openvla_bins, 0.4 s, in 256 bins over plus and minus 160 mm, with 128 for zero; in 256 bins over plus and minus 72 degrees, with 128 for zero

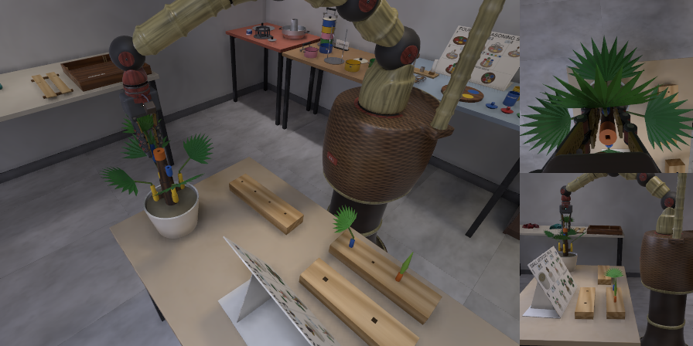R -329 -81 900, -1 77 64, 77 -40 49, 26. Camera 827, 0 -77 -64

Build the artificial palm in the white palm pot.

133 83 90 128 128 128 85
